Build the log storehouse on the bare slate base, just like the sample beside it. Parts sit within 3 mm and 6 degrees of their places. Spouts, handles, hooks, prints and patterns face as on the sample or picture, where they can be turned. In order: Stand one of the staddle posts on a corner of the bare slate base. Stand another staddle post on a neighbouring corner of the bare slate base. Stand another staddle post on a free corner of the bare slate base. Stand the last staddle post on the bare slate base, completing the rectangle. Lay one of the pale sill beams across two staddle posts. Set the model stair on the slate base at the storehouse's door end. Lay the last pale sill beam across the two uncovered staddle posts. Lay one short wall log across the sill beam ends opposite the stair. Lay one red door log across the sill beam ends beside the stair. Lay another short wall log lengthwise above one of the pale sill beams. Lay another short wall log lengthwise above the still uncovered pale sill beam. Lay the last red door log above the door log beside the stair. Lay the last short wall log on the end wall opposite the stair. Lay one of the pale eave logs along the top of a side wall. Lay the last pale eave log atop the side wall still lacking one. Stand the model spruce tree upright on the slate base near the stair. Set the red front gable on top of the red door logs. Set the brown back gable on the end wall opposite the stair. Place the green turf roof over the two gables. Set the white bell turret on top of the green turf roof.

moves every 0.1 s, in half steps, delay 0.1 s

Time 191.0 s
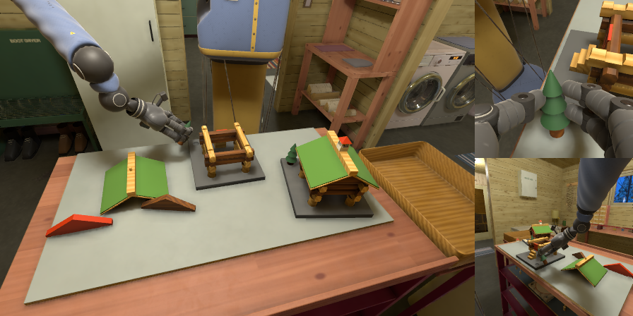C541 R460626433563564544550511414020t500479676i515518678m485524678e340524473

R510496511514528477500
R510496509512528476500e466536566
R510496511511528474500e467534564
R512496511511526474500e471536565
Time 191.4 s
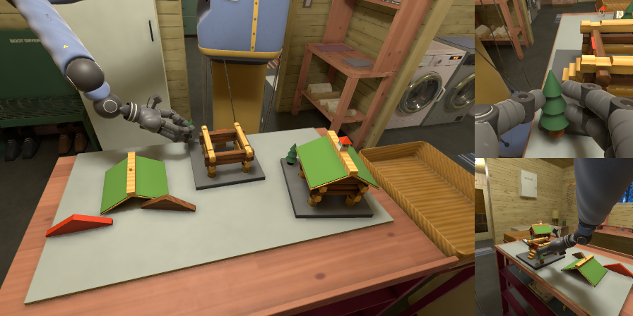C541 R461625434578550537536513408020t500479676i515518678m485524678e333532486

R512498511509528473500
R512498509507528473500
R513500514507528473500
R515502514505526474500
